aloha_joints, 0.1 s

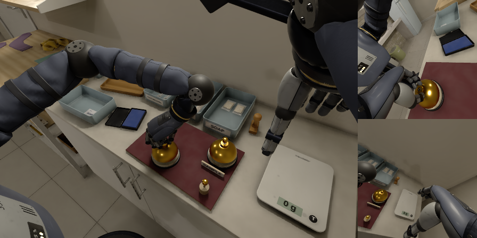R joints 123 53 -80 102 -91 97 -131, 500 -246 1205, 0 0 -100, 100 0 0, 96, tips 15 -12 123, 21 106 124, 4 106 125, -13 107 122, -28 104 102. L joints 103 4 -104 73 125 -113 -147, 459 27 948, 0 0 -100, 81 -59 0, 17, tips 17 -31 124, 24 -63 125, 6 -62 124, -10 -43 56, -22 -42 51. Torso joints 617. Camera 265 -272 1409, 46 52 -72, 71 -70 -5
[1.791, 0.072, -1.816, 1.278, 2.187, -1.973, -2.573, 0.18, 0.017, -0.031, 0.124, 0.024, -0.063, 0.125, 0.006, -0.062, 0.124, -0.010, -0.043, 0.056, -0.022, -0.042, 0.051, 2.151, 0.931, -1.393, 1.786, -1.582, 1.702, -2.291, 1.00, 0.015, -0.012, 0.123, 0.021, 0.106, 0.124, 0.004, 0.106, 0.125, -0.013, 0.107, 0.122, -0.028, 0.104, 0.102, 0.617]

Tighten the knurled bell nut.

[1.793, 0.069, -1.823, 1.280, 2.192, -1.968, -2.568, 0.02, 0.017, -0.045, 0.119, 0.022, -0.056, 0.123, 0.006, -0.058, 0.123, -0.010, -0.043, 0.056, -0.022, -0.042, 0.051, 2.151, 0.932, -1.393, 1.786, -1.582, 1.701, -2.291, 1.00, 0.015, -0.012, 0.123, 0.021, 0.106, 0.124, 0.004, 0.106, 0.125, -0.013, 0.107, 0.122, -0.028, 0.104, 0.102, 0.617]
